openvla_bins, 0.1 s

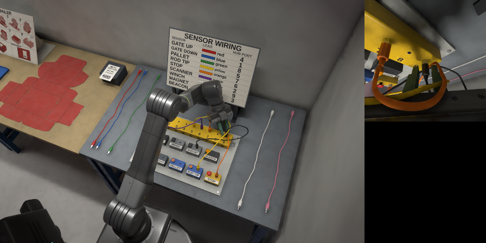R 206 46 1404, 31 87 39, 89 -41 20, 23. Base. Camera 2116, -6 -54 -84

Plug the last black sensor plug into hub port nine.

125 121 124 128 128 128 53 128 128 128
